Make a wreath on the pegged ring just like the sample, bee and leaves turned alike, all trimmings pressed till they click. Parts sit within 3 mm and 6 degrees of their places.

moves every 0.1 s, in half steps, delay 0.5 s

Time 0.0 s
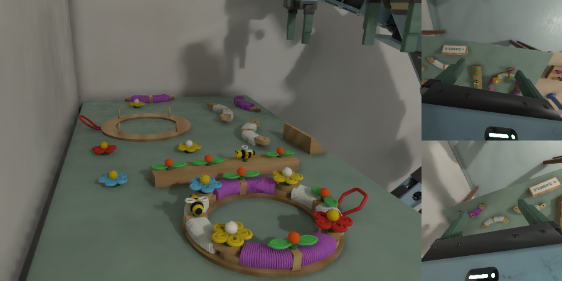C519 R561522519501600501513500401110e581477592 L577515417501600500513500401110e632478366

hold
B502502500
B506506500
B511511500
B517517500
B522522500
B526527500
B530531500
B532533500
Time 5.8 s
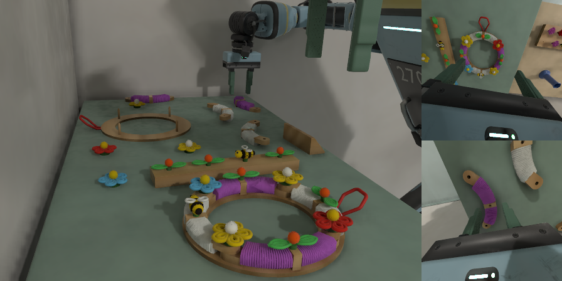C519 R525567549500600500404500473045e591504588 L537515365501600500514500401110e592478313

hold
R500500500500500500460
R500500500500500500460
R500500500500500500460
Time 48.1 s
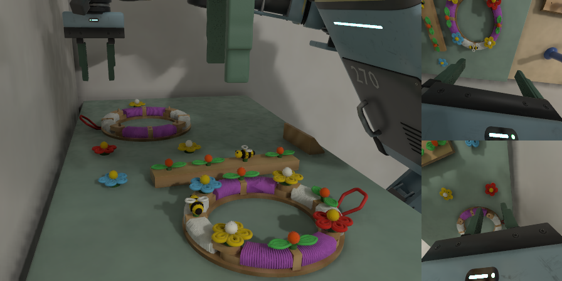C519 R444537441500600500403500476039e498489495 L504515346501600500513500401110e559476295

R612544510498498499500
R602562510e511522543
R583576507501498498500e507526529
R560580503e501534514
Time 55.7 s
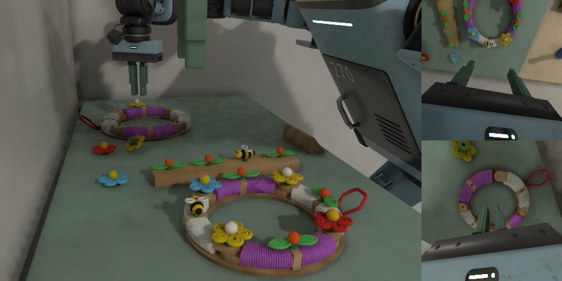C519 R457552481500600500402500520011e500495543 L493515363500600500518500402067e550477310

R537464552500508497500 L451508608499488502500
R536464551500508497500 L450516607500488500500e445498597
R534464550500508500500 L451528605502488501500e452504598
R532468545500508500500 L455540600500488503500e458516593
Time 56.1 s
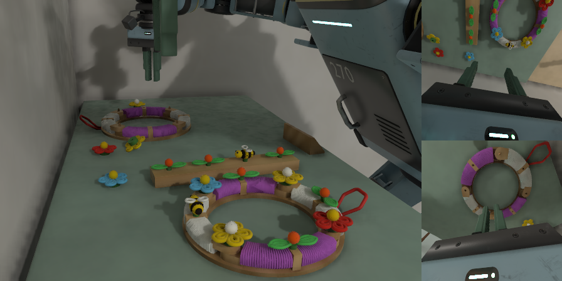C519 R465545492499600500403499526011e507493554 L483515386501600500527500404060e535471325

R531470541501508498500 L456550596500488503500e460524597
R526472537501506498500 L458560590502488501500
R523478532500504500500 L459572583502490501500
R513488519 L464584574500492500500
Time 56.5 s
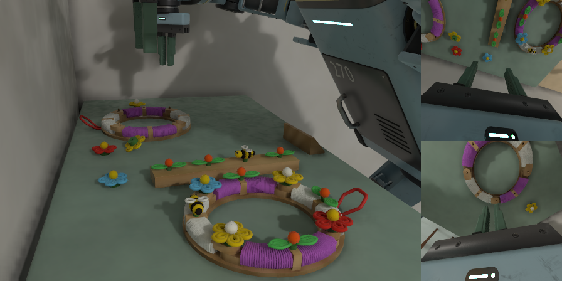C519 R473536503500600500405500532011e517491564 L473518410501600500536500407060e521469346

L470592564500494500500
L476594545500494503500e489552553
L483592530500496503500e492546540
L490578515
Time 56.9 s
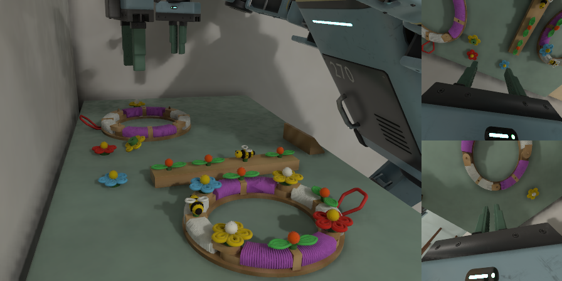C519 R479530511500600500407500537011e525490570 L464530431500600500544500410060e512474367

L495562506
L497538500
L500520500
L500508500
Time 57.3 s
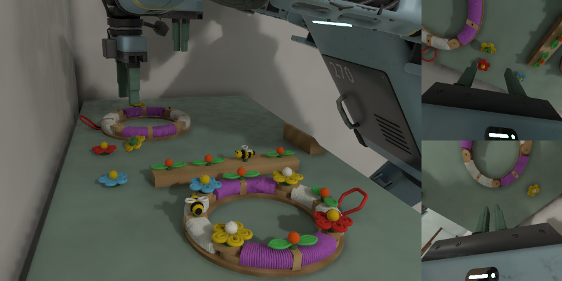C519 R480529513500600500407500537011e527491572 L459549443500600500549500413060e509486384

L500506500
hold
hold
hold
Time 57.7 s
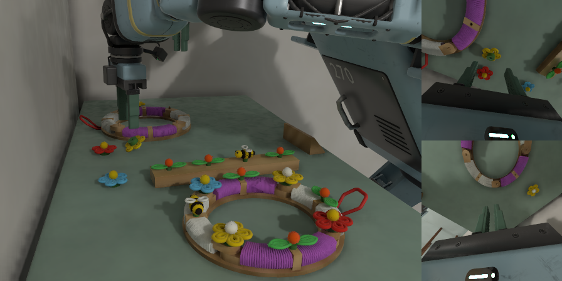C519 R480529513500600500407500537011e527491572 L458561445500600500549500413060e508494387

L502506504500500500476
L504516508
L505520509500502500500
L505520509
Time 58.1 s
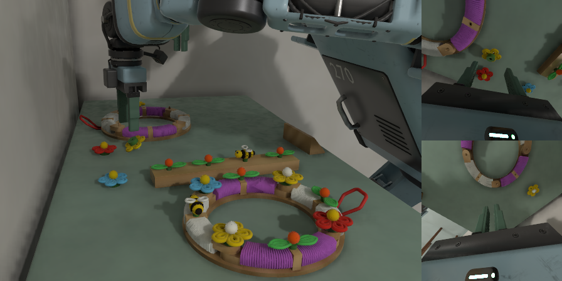C519 R480529513500600500407500537011e527491572 L458562445500600500549500413060e508495387

L503530505
L500540500
L498534499
L500520500
L502510501
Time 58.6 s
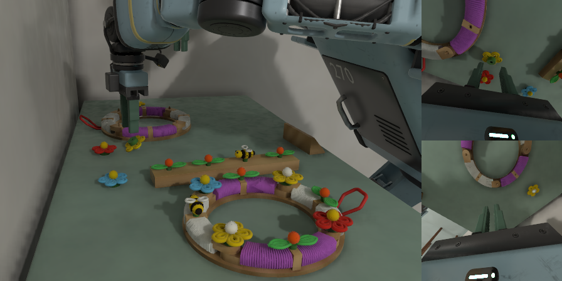C519 R480529513500600500407500537011e527491572 L458564446500600500549500413036e508496388

hold
hold
L500506500500500500475
hold
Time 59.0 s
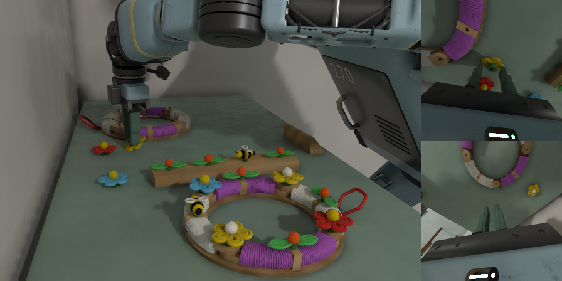C519 R480529513500600500407500537011e527491572 L459571447500600500549500413036e507501389

hold
hold
hold
hold
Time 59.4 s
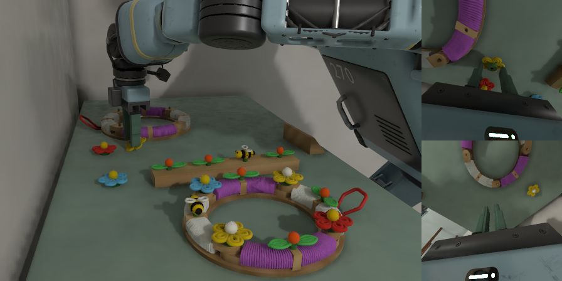C519 R480529513500600500407500537011e527491572 L459572447500600500549500413036e507501389

hold
L500506500
L500506500500500500494
L500504500
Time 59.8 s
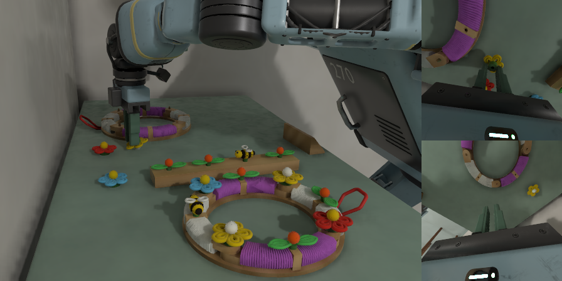C519 R480529513500600500407500537011e527491572 L459572447500600500549500413019e507501389

L500490500e500486503
L500472500
L500450500
L500436500
L497420500
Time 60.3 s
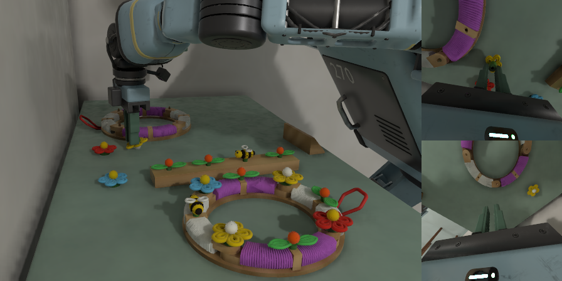C519 R480529513500600500407500537011e527491572 L459572447500600500549500413016e507501389

L500418500
L502424501
L502438501e507462504
L500456500
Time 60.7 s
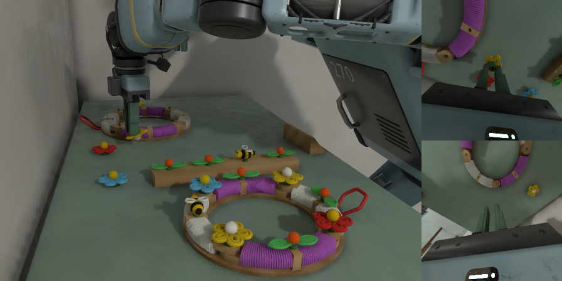C519 R480529513500600500407500537011e527490572 L459564447500600500548500413015e508497388

L500472500
L500488500
hold
hold
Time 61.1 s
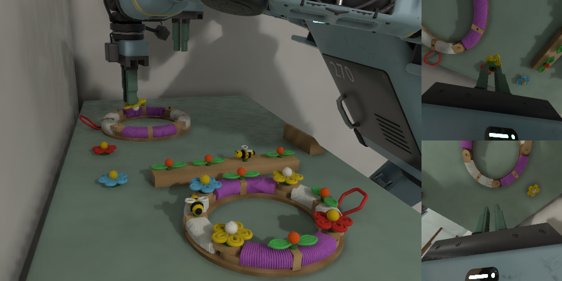C519 R480529513500600500407500537011e527490572 L459548447500600500548500413015e508489388

B500501500
B498505500
B495513500
B492521500
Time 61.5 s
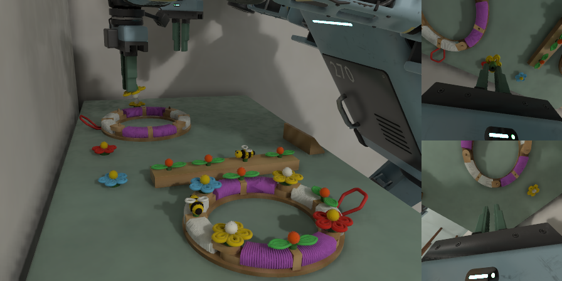C519 R480529513500600500407500537011e527490572 L459542447500600500548500412015e509484388

B490526500
B490527500
B491524500
B494518500
B497509500
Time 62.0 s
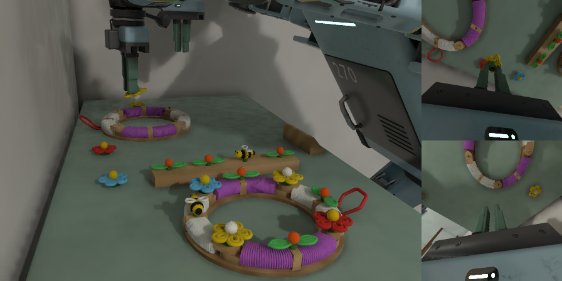C519 R482529510500600500407500537011e528490570 L460543444500600500548500412015e511485386

hold
hold
hold
hold
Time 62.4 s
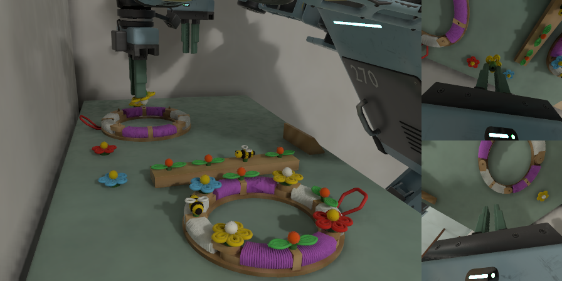C519 R488529499500600500407500537011e534490559 L466542433500600500548500412015e516485376

hold
hold
hold
R498498480489504501517 L504494493513494506500
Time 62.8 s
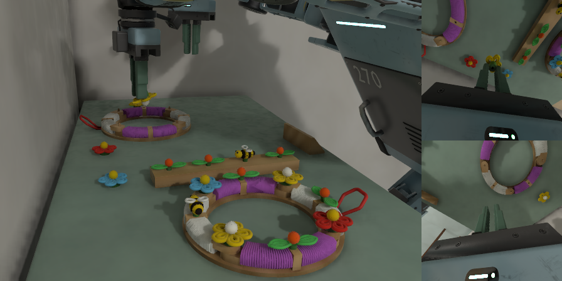C519 R488529498500600500407500537011e535490557 L467543432500600500548500412015e517485373

R496494458477506502500 L509486486528490510500
R496490442470508501500 L511478481538486511500
R496490436469510500500 L514478480542484512500
R494490435466510500500 L517476480546484510500
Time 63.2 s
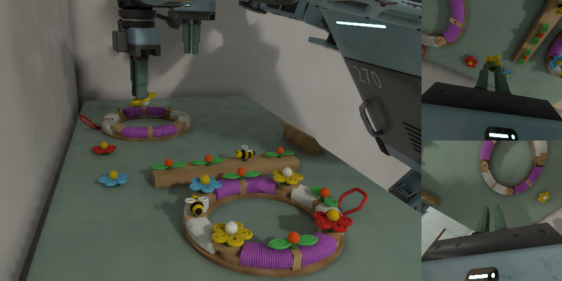C519 R488529498500600500407500537011e535490557 L467542432500600500548500412015e517485374

R494490430460510501500 L518470479549484510500e529516378
R495488425459512499500 L519468474553484508500e537524382
R495486422457512498500 L519466474556484508500e543534387
R493484421456510497500 L520468473556484508500e548544399
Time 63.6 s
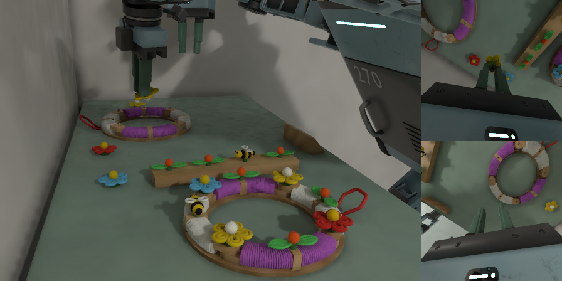C519 R487528489498599483409506541028e535491557 L468539429492598521555522419015e517483358

R493482421456510497500 L519464474556486505500e552550407
R493484421455510494500 L519464474554488504500
R493482421455510494500 L518464473554490504500
R495482422455508494500e490514494 L518468473551492501500
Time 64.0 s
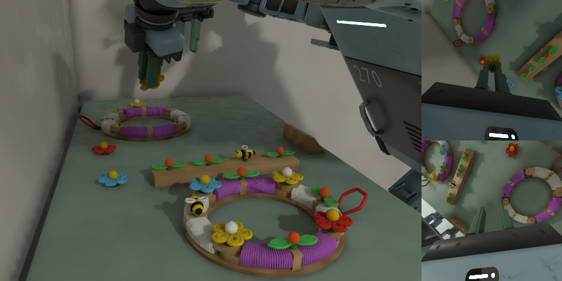C519 R486525473496590456413518546028e534493557 L472532424480582553562553441015e523486332

R495482425455506494500e485518487 L518470473548494501500
R494482430458506494500 L516472477543496502500
R494484432460506492500 L511476481536498501500
R495484438462506492500 L506488490521498500500
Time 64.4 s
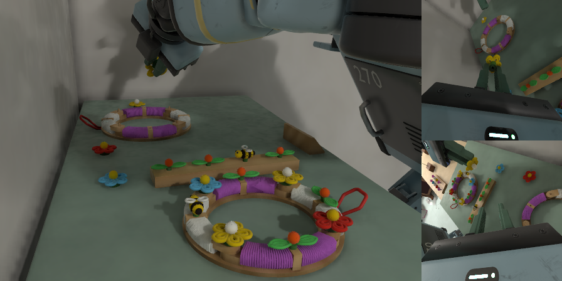C519 R484522456494571430418536543028e532496556 L476524418470553579564573475015e533496311

R494482442465504494500 L501496496
R496484449468502494500
R495488459473502495500
R498494475484502497500
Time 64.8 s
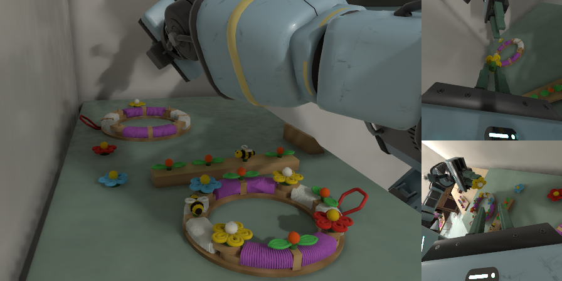C519 R483518439493546411422553533028e529501553 L480518412466524591564577504015e544510301

R501498490 L502500501
hold
hold
hold
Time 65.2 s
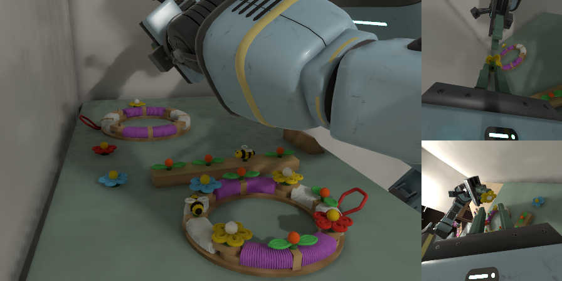C519 R482514427492523403425563521028e524508548 L480517411466518592564576509015e546515300

R498502499493496486500
R497504497488494471500
R497508497488492461500
R497506497488490456500
R494508498488488456500
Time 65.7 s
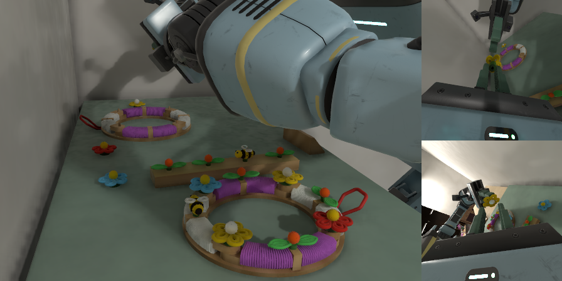C519 R481514425491518402426565519028e522511547 L480517411466518592564576509015e546515300

R494508498489486457500
R496506499489488460500e489518483
R496504499493490465500
R498502499497494482500
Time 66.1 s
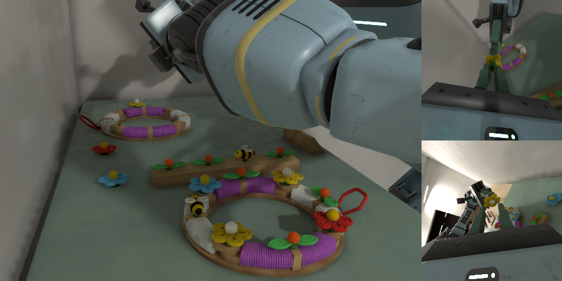C519 R481515425498513401438578511028e522516545 L480517411466518592564576509015e546515300

R500498497500498494500
hold
R500500500500500500500
hold
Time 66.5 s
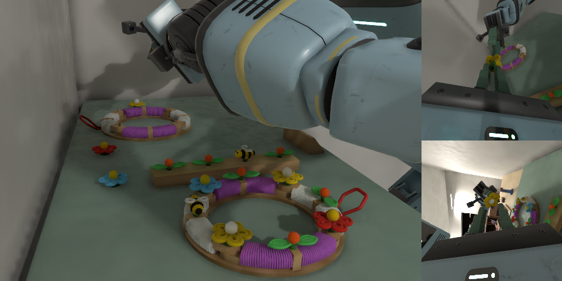C519 R480516424510502400467594499028e520522541 L480517411466518592564576509015e546515300

hold
R501500493502500501500
R501500483503502503500
R502500478
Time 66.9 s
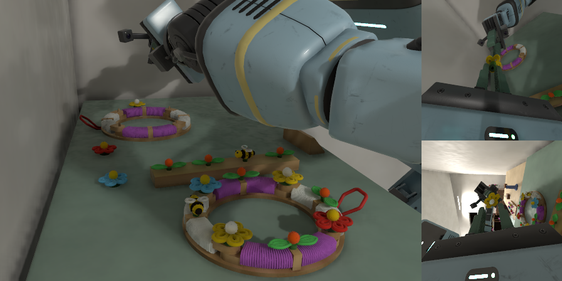C519 R480516424512500401475597497028e519523540 L480517411466518592564576509015e546515300

R502500478503502503500
R504500470
R505500460
R504502467
R503502481
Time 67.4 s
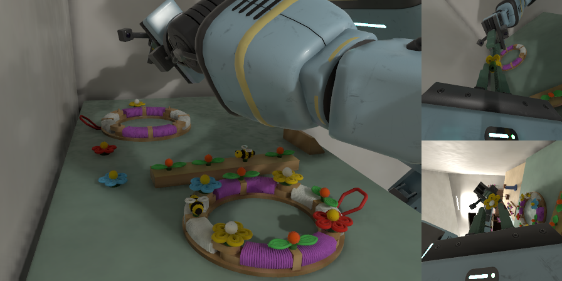C519 R480516422512501401474597498028e518523539 L480517411466518592564576509015e546515300

R501500493
hold
hold
R500500500500500500480
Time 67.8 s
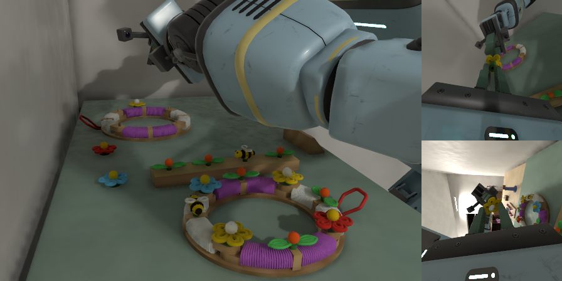C519 R481516415511503401473596499028e515522535 L480517411466518592564576509015e546515300

hold
hold
hold
hold
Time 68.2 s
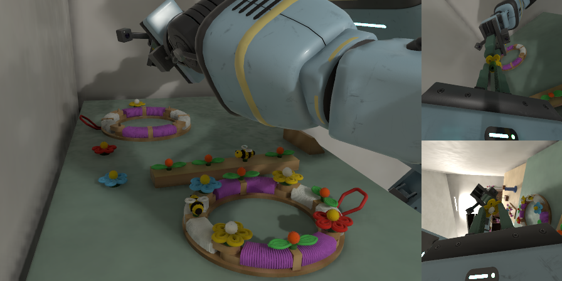C519 R481516413511503401473596500028e514522534 L480517411466518592564576509015e546515300

hold
R500500500500500500497 L500500500500500500522
hold
R500500500
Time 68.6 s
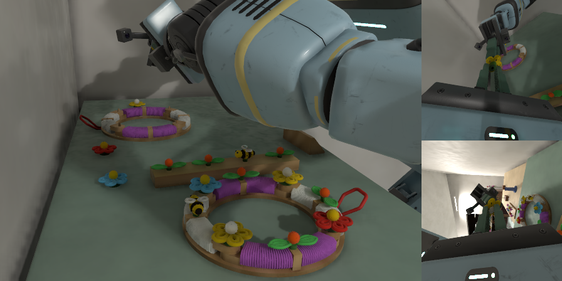C519 R481516413511503401473596500011e514522534 L480517411466518592564576509015e546515300

hold
L505498488
L513494466
L518490450
L519488446
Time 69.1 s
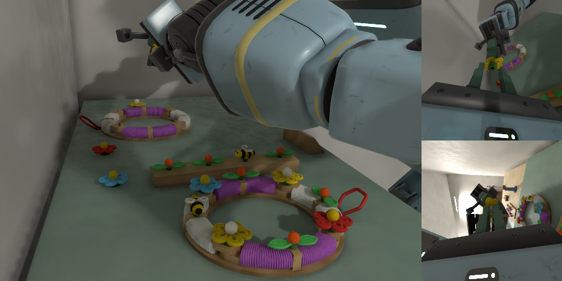C519 R481516413511503401473596500009e514522534 L480517411466518592564576509037e546515300

L520494451494500498500
L519502456484500491500
L519506456475500487500
L521510450470498483500e523448482
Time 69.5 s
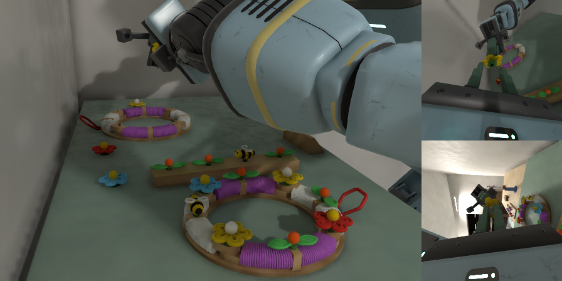C519 R481517413511503401473596500009e514522534 L482516407466518592564576509037e549516298

R502504501506500505500 L524512444466498482500e525450482
R506510502518500513500 L526514438463498482500e520458488
R510514503530498520500 L527514437461498481500e518460491
R512518505536496525500 L530514434458496478500
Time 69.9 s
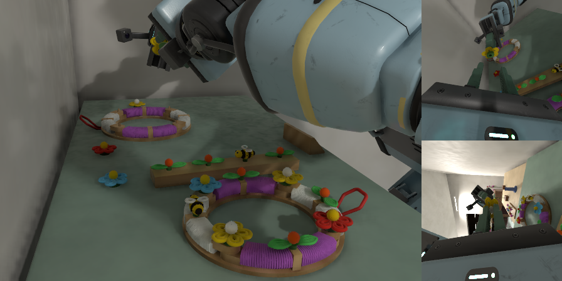C519 R481516413511503401473596500009e514522534 L486515396467527590567574503037e557514292

R513518506539494528500 L531510429456496478500
R514526509545492527500 L532514428456496478500
R515524510548490530500 L532512425456496478500
R515524513549488528500 L532512425457496480500
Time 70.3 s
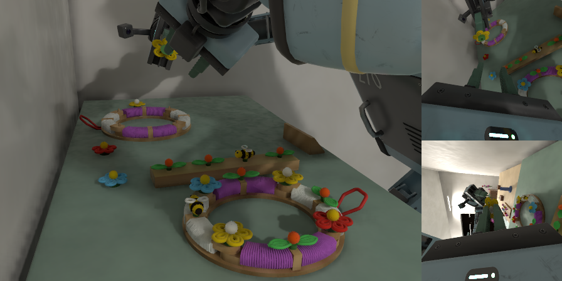C519 R482518414511512401467594508009e514519534 L491518383471554579576563485037e562504288

R515522513552484528500 L532510428456496481500
R515522513552482528500e490420455 L531510429456496481500
R514522514552480525500e491426451 L530508434460496482500e498474506
R514522517552478522500e492434444 L527506439463496485500
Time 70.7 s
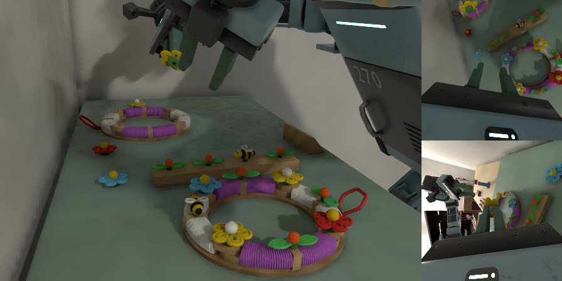C519 R484523415510544411448579533009e512502534 L498521368479580556585543470037e565497287

R514518517551476520500 L525506445465496486500
R514516514550476518500 L524506450469498487500
R514516514545476515500 L515502463478498489500
R512514513543478510500 L507500482
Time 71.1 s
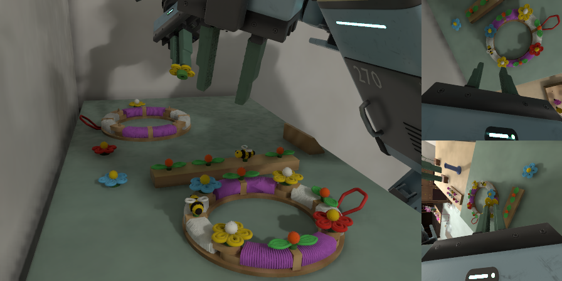C519 R488528418507576435429550550009e510485528 L505523352490596527591520463037e566492287

R511512515540480508500
R511508512536482507500
R508506509527486505500
hold
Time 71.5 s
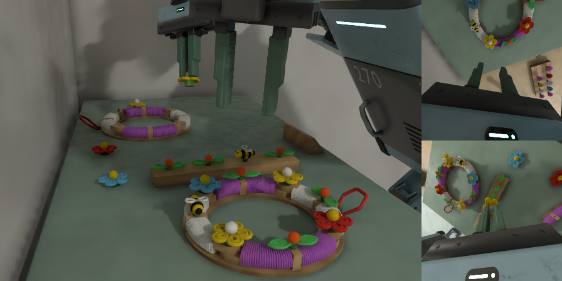C519 R491531422503595469415519549009e508472515 L510524340499600503593502462037e566489288

hold
hold
hold
R488502511
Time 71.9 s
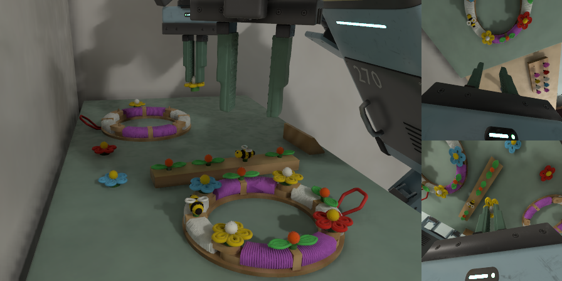C519 R493534425501600497408502539009e507466502 L510524339500600500593500463037e565488288

R471502525
R454500542
R441500555e505506538
R429500563
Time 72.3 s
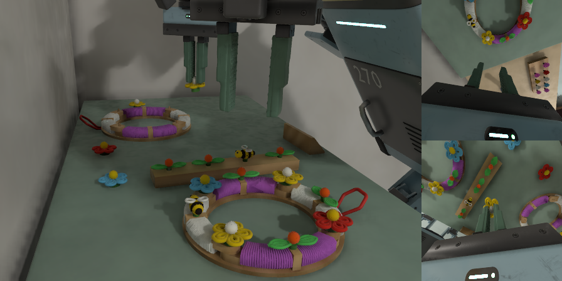C519 R493534425500600500407500537009e507465500 L510524339500600500593500463037e565488288

R422500568
R418502572
R420504574
R422514571502500501500
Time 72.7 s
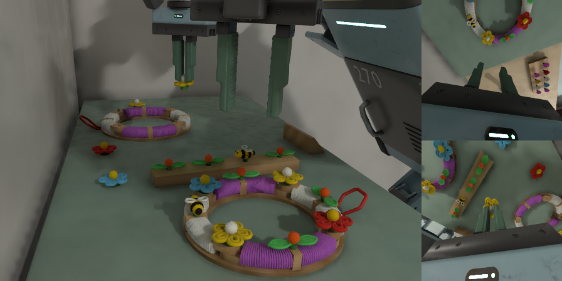C519 R486534432500600500407500537009e507467504 L510524339500600500593500463037e565488288

R422526568
R428544565
R436558558
R447568547e488534498
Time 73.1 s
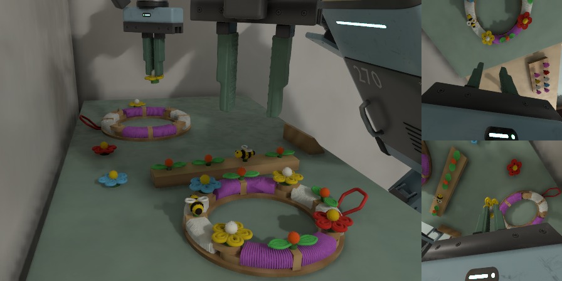C519 R469534447501600500407501537009e508470512 L510524339500600500593500463037e565488288

R462570533
R477562518
R489554509
R496536502
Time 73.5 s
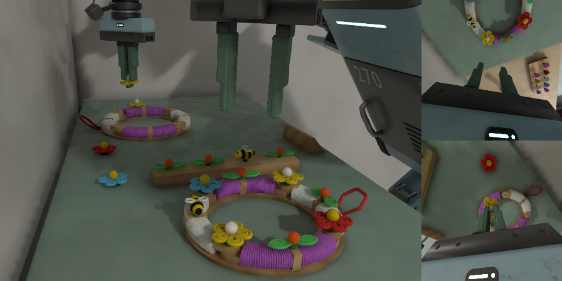C519 R453542461501600500407500537009e507477516 L510524339500600500593500463037e565488288

R500518500
R500508500
R500504500
hold
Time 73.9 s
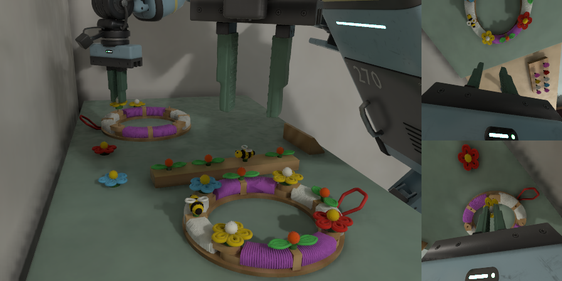C519 R446556468500600500407500537009e504485516 L510524339500600500593500463037e565489288

hold
hold
R501492498502514504500
R503488500501528508500
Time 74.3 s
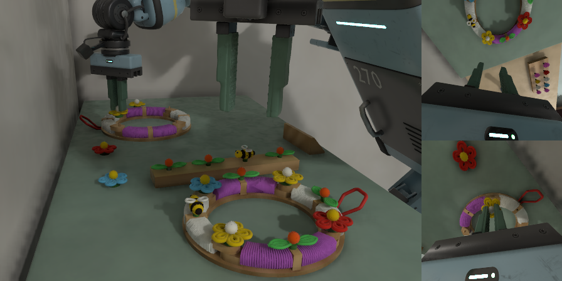C519 R446560468500600500407500537012e504488516 L510524339500600500593500463037e565489288

R503490503502536510500
R503496503505536509500
R500502500502524507500
R500508500500508503500
R500508500
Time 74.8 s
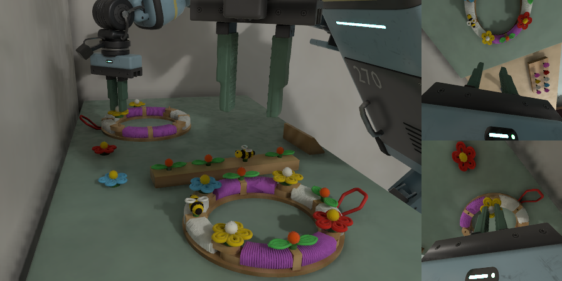C519 R446559468499600501409499541013e504487516 L510524339500600500593500463037e565489288

R500504500
R500502500
hold
hold
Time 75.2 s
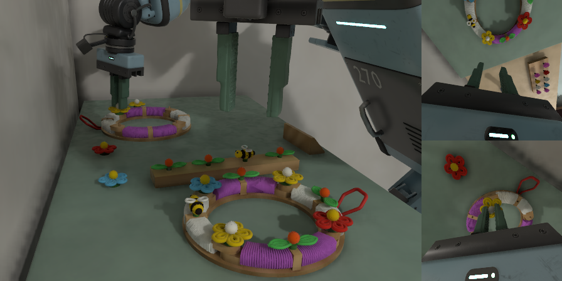C519 R446558468492600504421492561014e505485518 L510524339500600500593500463037e565489288

hold
R500508500503500497500
R498516499502500494500
R498520499
R500516500
